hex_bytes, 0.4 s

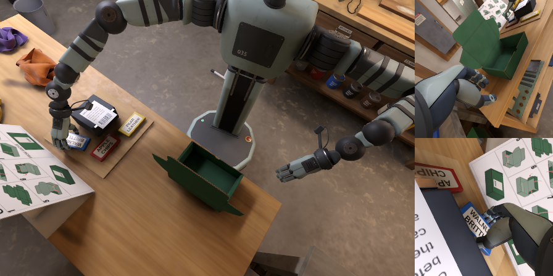R -435 780 352, -1 100 0, -19 0 -98, 50, tips 13 8 105, 18 71 105, 3 71 105, -11 70 102. L 326 644 215, -20 98 9, 88 13 46, 26, tips 13 -20 104, 17 -59 105, 4 -59 105, -10 -59 102. Base. Camera 805, 10 89 44, 99 -11 0

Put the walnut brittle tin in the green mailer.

7C78666358008008008FB800800800800800800800800800800800800800800800800800800ABB800800800800800800800800800800800800800800800
